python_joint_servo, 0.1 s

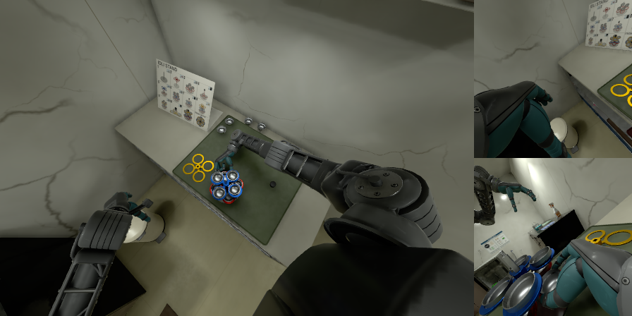R joints 37 20 -26 19 102 -98 -56, 442 -229 894, -68 63 -38, 66 75 5, 34, tips 15 13 125, 15 78 126, 7 45 64, -10 43 57. L joints 49 37 -61 115 28 -87 63, 527 102 1107, 0 0 -100, -100 0 0, 96, tips 15 12 123, 21 -106 124, 4 -106 125, -13 -107 122. Torso joints 529. Base. Camera 201 -48 1673, 29 -35 -89, -76 -65 0
right.servo_j([0.640, 0.357, -0.450, 0.338, 1.789, -1.710, -0.980])
right.gripper.move(0.034)
right.move_thumb(0.015, 0.013, 0.125)
right.move_index(0.015, 0.078, 0.126)
right.move_middle(0.007, 0.045, 0.064)
right.move_ring(-0.010, 0.043, 0.057)
left.servo_j([0.853, 0.643, -1.064, 2.005, 0.483, -1.526, 1.093])
left.gripper.move(0.096)
left.move_thumb(0.015, 0.012, 0.123)
left.move_index(0.021, -0.106, 0.124)
left.move_middle(0.004, -0.106, 0.125)
left.move_ring(-0.013, -0.107, 0.122)
torso.move(0.529)
base.move(0.000, 0.000, 0.000)

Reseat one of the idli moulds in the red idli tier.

right.servo_j([0.638, 0.357, -0.449, 0.340, 1.789, -1.710, -0.980])
right.gripper.move(0.019)
right.move_thumb(0.014, 0.018, 0.124)
right.move_index(0.016, 0.072, 0.125)
right.move_middle(0.007, 0.045, 0.065)
right.move_ring(-0.010, 0.042, 0.058)
